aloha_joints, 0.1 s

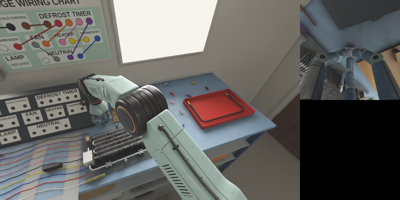R joints -26 49 54 -5 67 88, 571 292 39, 0 1 -100, 50 -86 0, 12, tips 0 -14 147, 12 7 147, -12 7 147. Torso joints 210. Base. Camera 55 185 633, 69 -22 -69, -30 -95 0
[-0.460, 0.860, 0.943, -0.082, 1.174, 1.528, 0.08, 0.000, -0.014, 0.147, 0.012, 0.007, 0.147, -0.012, 0.007, 0.147, 0.210, 0.000, 0.000, 0.000]

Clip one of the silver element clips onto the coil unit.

[-0.460, 0.867, 0.948, -0.082, 1.162, 1.529, 0.00, 0.000, -0.009, 0.147, 0.007, 0.004, 0.147, -0.006, 0.004, 0.147, 0.210, 0.000, 0.000, 0.000]
